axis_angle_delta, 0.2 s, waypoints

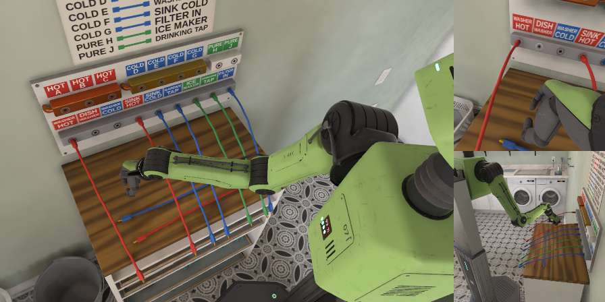R 546 -312 952, 24 32 -92, 41 -89 -20, 9, tips 17 30 106, 18 65 108, 7 43 74, -10 40 66. Base. Camera 366 218 1904, -11 -59 -80, -99 1 13

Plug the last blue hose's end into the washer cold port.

position: -1.7 2.1 -2.1; rotation: -0.36 -0.15 0.92 16.0; gripper: 0.9; thumb: 0.0 0.0 0.0; index: 0.0 0.0 0.0; middle: 0.0 0.0 0.0; ring: 0.0 0.0 0.0
base: 0.0 0.0 0.0
